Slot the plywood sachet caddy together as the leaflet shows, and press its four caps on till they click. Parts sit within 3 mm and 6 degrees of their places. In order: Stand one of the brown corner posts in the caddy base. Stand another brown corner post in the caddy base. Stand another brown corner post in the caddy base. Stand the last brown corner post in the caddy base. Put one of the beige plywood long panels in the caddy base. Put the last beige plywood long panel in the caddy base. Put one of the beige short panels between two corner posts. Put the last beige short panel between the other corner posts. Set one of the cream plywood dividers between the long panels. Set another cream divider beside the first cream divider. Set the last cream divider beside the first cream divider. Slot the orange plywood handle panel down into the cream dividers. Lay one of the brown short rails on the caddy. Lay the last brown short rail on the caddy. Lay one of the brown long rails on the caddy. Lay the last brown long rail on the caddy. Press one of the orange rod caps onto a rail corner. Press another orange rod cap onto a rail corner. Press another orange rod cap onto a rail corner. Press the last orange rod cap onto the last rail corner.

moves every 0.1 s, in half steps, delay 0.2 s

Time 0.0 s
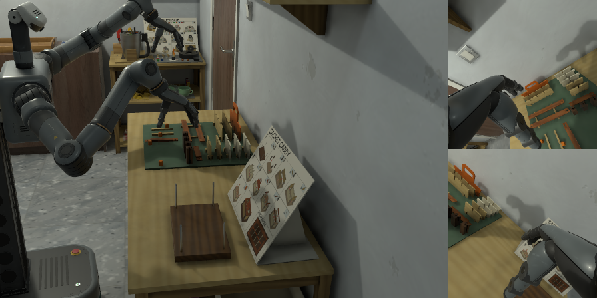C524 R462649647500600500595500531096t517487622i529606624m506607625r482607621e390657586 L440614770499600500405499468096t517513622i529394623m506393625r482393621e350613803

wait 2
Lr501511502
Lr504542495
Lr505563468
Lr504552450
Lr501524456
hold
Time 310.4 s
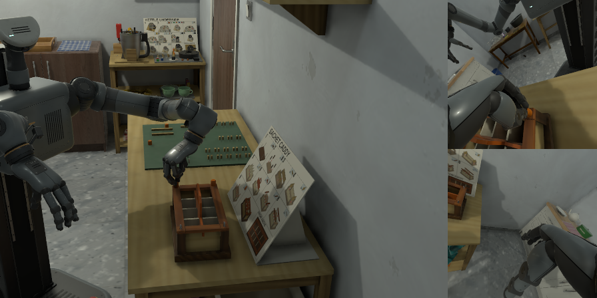C524 R405649498500600500588500452096t517487622i529606623m506607625r482607621e312658508 L464685610500600500578499562000t515459620i524446623m506444626r486457556e440654695

Lt506472484i499516492m500520487
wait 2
Lt506475487i499514493m500517489r500501501
L500500500t504491496i500502498m500505495r500502504
Lt502511502i501488500m500490498r500502507
L498496499t501518503i501485501m500486499r500500507
L497480501t501522504i502483502m500484501r500500506
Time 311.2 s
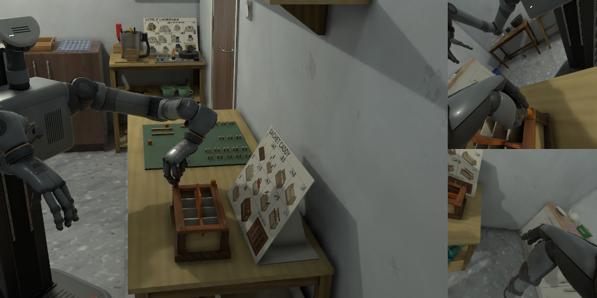C524 R405649498500600500588500452096t517487622i529606623m506607625r482607621e312658508 L464685610500600500578500563000t516459620i524445623m506443625r487458559e440654695

L499458502t500515502i501492501m500492501r500501504
L495432503t500504500m500498500
L489410507t500499500
L473394516
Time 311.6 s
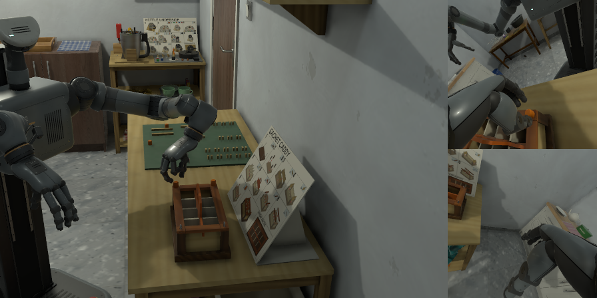C524 R405649498500600500588500452096t517487622i529606623m506607625r482607621e312658508 L464679610500600500578500563034t517479624i526429625m506428624r487459566e441651695

L457388528
L441398546e490460543
L427414560e480460561
L419438574e466464577
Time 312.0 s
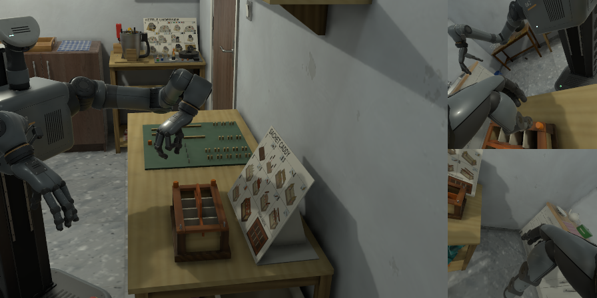C524 R405649498500600500588500452096t517487622i529606623m506607625r482607621e312657508 L457656615501600500578499563032t517478624i526429625m506429624r487460567e441643700

L415456584
L419474591
L422488594
L432498591e425508580
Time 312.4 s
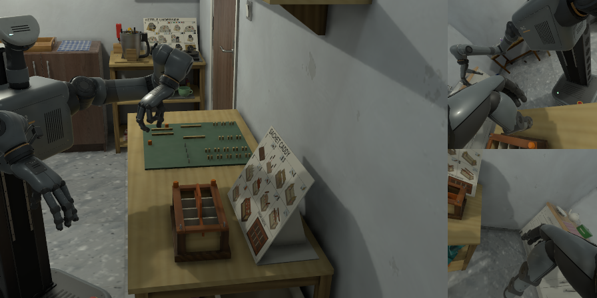C524 R405649498500600500588500452096t517487622i529606623m506607625r482607621e311657508 L440643631501600500578499563032t517477624i526429625m506429624r487460567e431636718

L442506586501500503500e436546559
L450512589501494504500e442584542
L450520599501480503500
L453526611501466503500e401608539
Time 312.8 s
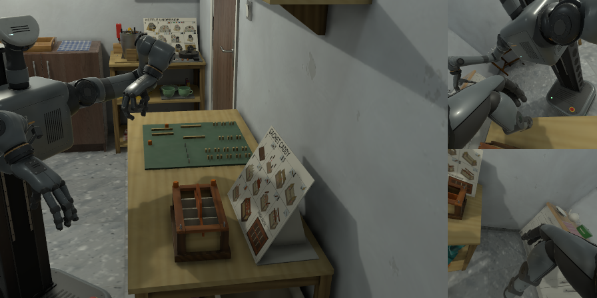C524 R404649498500600500588500452096t517487622i529606623m506607625r482607621e312657508 L425643650501600500577499563032t517477624i526429625m506429624r487460567e416644732

L457532618501454503500e362582549
L462538622501448503500e332556548
L469540620501444503500e318534534
L476542616501442503500e315514517
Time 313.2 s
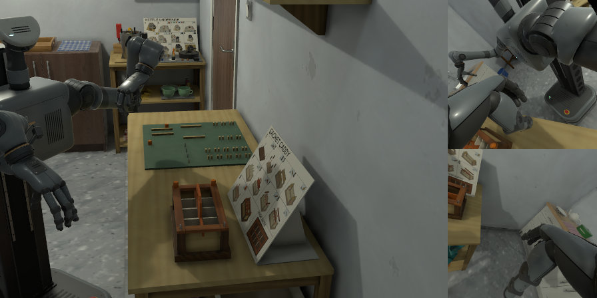C524 R405649498500600500588500452096t517487622i529606623m506607625r482607621e312658508 L416649674501600499558501582032t517477624i526429625m506429624r487460567e388664741

L485546615503442503500e320492502
L492548613504442501500e329468490
L497550611502442501500e359474474
L501552610502440501500e403502463
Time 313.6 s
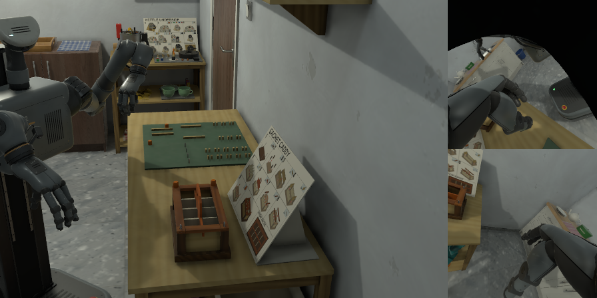C524 R405649498500600500588500452096t517487622i529606623m506607625r482607621e312658508 L411658698500600499519501598032t517477624i526429625m506429624r487460567e350663742

L510558611502440501500e435520462
L515564613502442501500
L518570611502444501500
L522576606503446499500
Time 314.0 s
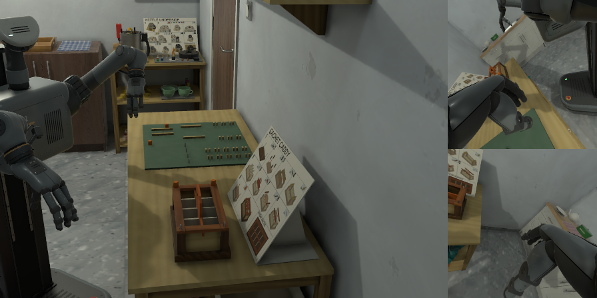C524 R405649498500600500588500452096t517487622i529606623m506607625r482607621e312658508 L412669722500600499476501597032t517477624i526429625m506429624r487460567e334666734

L526584599503452499500e499532478
L528590587502460501500e511538480
L523590564502476501500
L516582541
